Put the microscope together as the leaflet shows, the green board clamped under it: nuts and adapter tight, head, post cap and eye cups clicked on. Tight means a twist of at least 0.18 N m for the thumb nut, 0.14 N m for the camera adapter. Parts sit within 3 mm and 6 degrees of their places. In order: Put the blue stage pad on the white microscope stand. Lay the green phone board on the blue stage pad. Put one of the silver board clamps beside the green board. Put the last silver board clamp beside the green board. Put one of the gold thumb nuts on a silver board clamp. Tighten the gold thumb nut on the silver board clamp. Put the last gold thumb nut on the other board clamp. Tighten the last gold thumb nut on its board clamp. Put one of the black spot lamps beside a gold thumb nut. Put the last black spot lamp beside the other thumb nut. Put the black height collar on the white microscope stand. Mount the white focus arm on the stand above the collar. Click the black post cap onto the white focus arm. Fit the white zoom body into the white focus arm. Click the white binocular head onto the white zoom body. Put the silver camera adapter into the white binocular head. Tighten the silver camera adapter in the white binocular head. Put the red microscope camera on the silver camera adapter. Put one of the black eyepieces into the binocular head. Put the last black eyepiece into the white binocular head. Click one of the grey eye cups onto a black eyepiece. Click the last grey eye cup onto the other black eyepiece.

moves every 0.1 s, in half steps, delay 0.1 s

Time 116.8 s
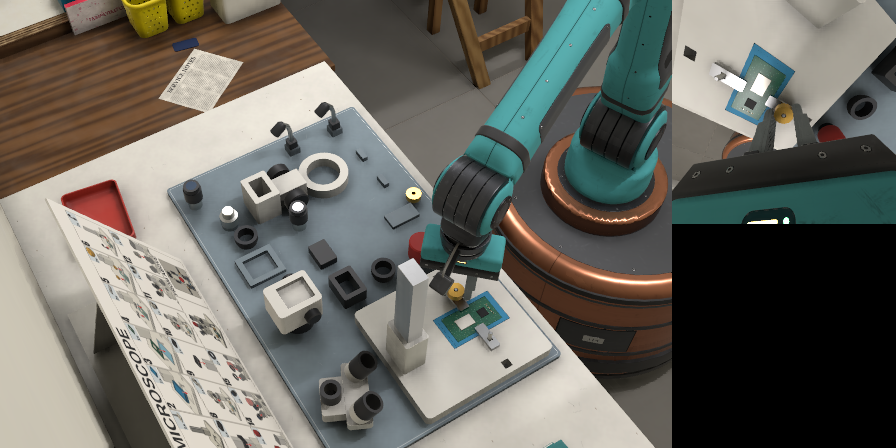C553 R541788428500600500403500522032

hold
R502496502500486500500
R502496502500460500500
R502496502500430500500
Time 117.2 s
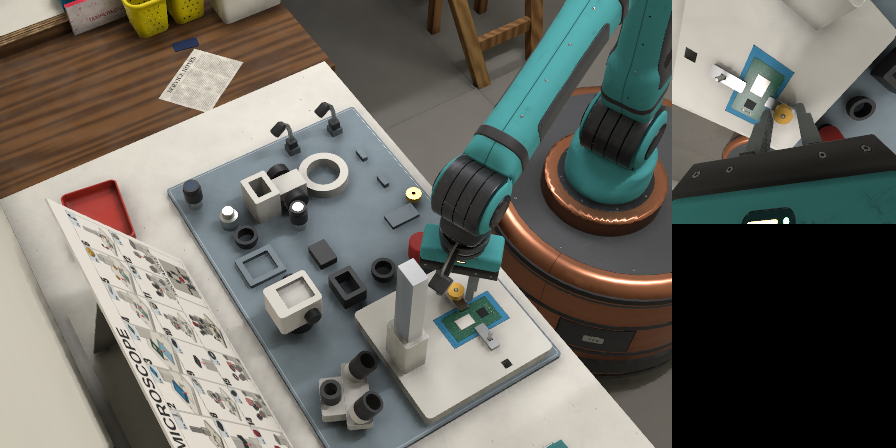C553 R541788428500600500402500521032

R502498504500408500500
R502498504500396500500
R502498504500392500500
R500496502500390500500
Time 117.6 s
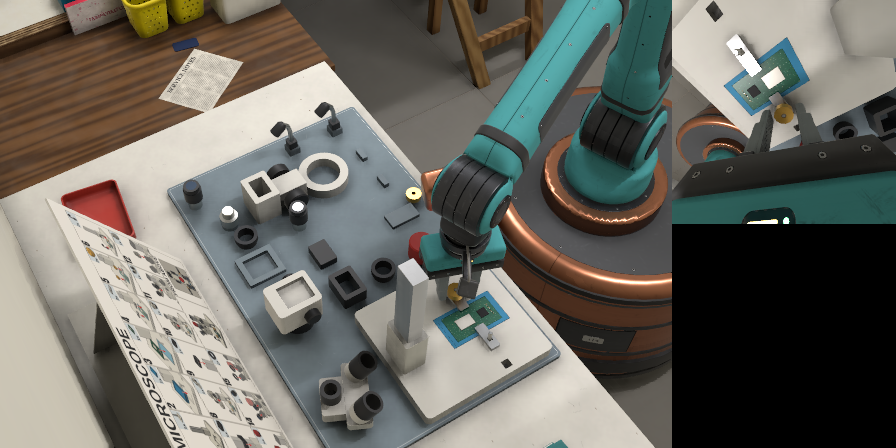C553 R541788429500600500404500472032

R500496502500390500500
R500498502500390500500
R502498502498390500500
R502498502498390500500
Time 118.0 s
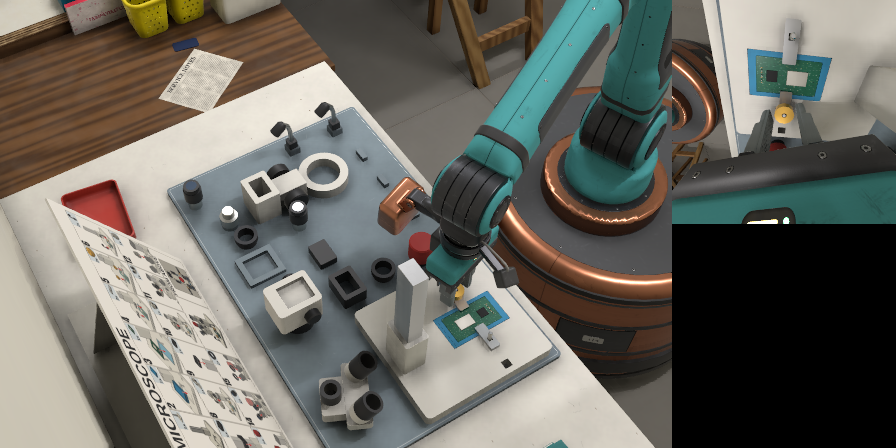C553 R541788429501600500442501418032

R500498502498390500500
R500498502500400500500
R500498502500418500500
R500498502500444500500
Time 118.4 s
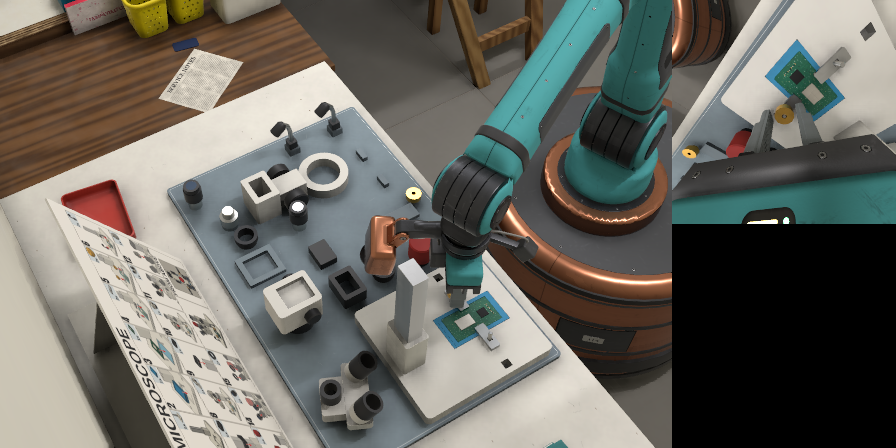C553 R541788429501600500505500400032

hold
R500498502498490500500
hold
hold
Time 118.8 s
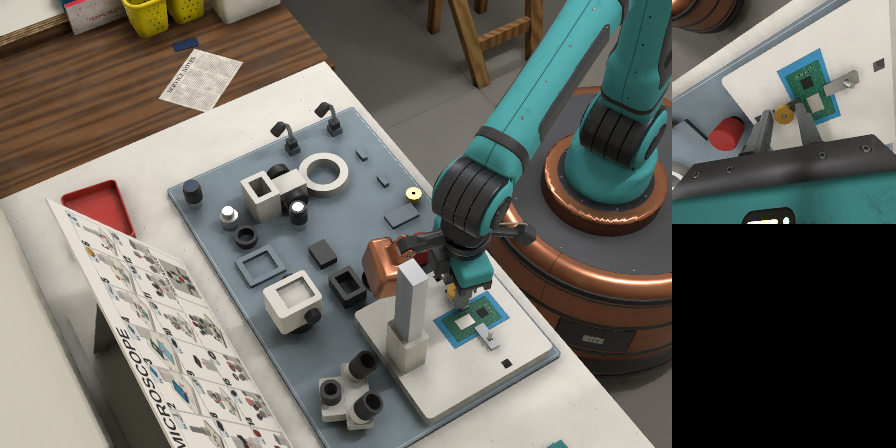C553 R541788429501600501530500405032

hold
R500498502500502500467
hold
hold
